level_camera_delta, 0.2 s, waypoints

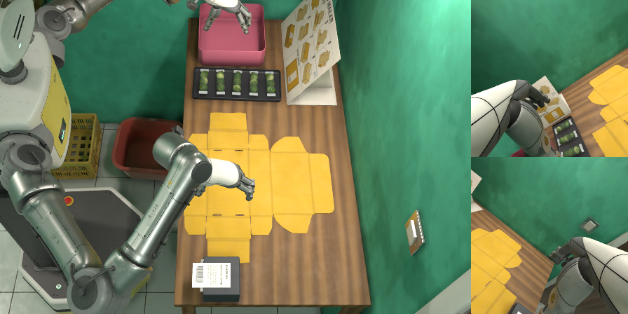R 13 1177 619, 0 100 0, 100 0 7, 104, tips 9 -10 133, 25 112 135, 7 113 135, -11 113 131. L 16 1203 1193, 0 100 0, -100 0 -7, 104, tips 9 10 133, 25 -112 135, 7 -113 135, -11 -113 131. Base. Camera 2418, 3 85 52, 100 -4 0

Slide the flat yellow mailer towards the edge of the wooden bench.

R500500500 L500500500500500500448t520394476i504459472m498451479r495469485
